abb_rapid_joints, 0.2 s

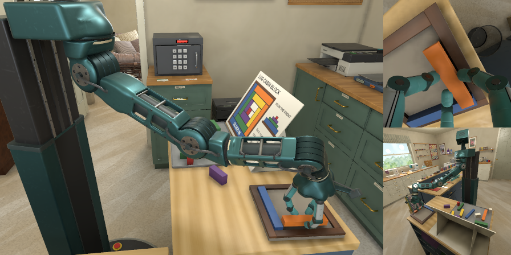R joints 15 60 43 35 -82 124, 684 -88 50, -2 4 -100, -72 -69 -1, 29, tips 0 -21 152, 23 13 153, -18 10 151. Torso joints 622. Base. Camera 476 -660 589, -16 87 -46, 98 18 0
MoveAbsJ [14.6,59.9,42.9,35.2,-82.0,123.9], vmax, fine, tool0;
g_MoveTo 28.5;
Set_thumb [0.0,-20.6,152.0];
Set_index [22.7,13.1,152.8];
Set_middle [-18.1,10.4,151.5];
Set_torso [621.8];
Set_base [0.0,0.0,0.0];

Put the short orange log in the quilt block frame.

MoveAbsJ [14.7,59.4,42.1,35.4,-80.9,123.0], vmax, fine, tool0;
g_MoveTo 13.6;
Set_thumb [0.0,-19.5,151.6];
Set_index [15.8,10.2,150.6];
Set_middle [-15.0,11.4,151.0];
